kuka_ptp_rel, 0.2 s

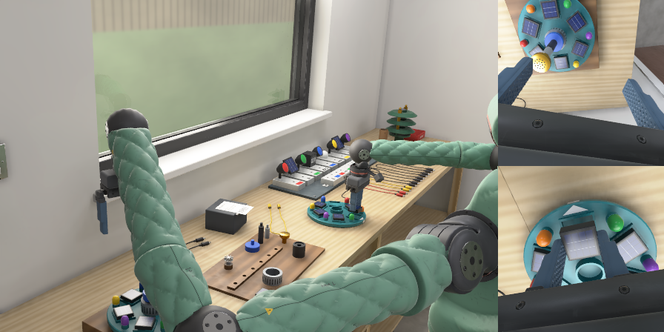R joints 86 52 -87 107 87 -90 35, 755 -257 63, 0 0 -100, -34 94 0, 39. L joints -19 88 46 104 95 -116 14, 546 714 310, 0 0 -100, 0 100 0, 110. Torso joints 551. Base. Camera -464 1154 804, 76 -57 -31, -59 -81 4

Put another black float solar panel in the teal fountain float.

R: PTP_REL {A1 -0.23, A2 0.06, A3 -0.07, A4 0.00, A5 -0.22, A6 0.21, A7 -0.06}
R: GRIP(33.1)
